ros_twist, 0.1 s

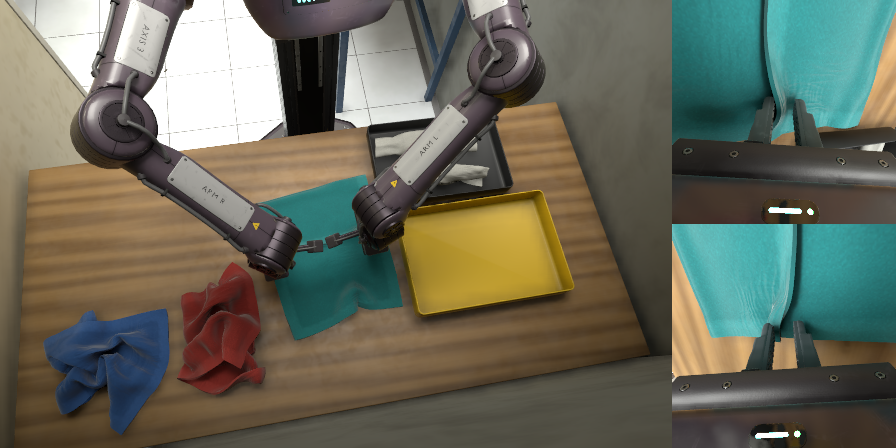R 422 -198 28, -34 0 -94, 94 0 -34, 20. L 419 11 28, -34 1 -94, -94 0 34, 20. Base. Camera 723 -164 1012, -31 11 -94, 25 97 3

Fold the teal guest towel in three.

right_twist: {linear: {x: 0.019, y: -0.005, z: 0.021}, angular: {x: 0.00, y: 0.00, z: 0.00}}
right_gripper: {position: 0.020}
left_twist: {linear: {x: 0.019, y: -0.006, z: 0.021}, angular: {x: 0.00, y: 0.00, z: 0.00}}
left_gripper: {position: 0.020}
cmd_vel: {linear: {x: 0.000, y: 0.000}, angular: {z: 0.00}}
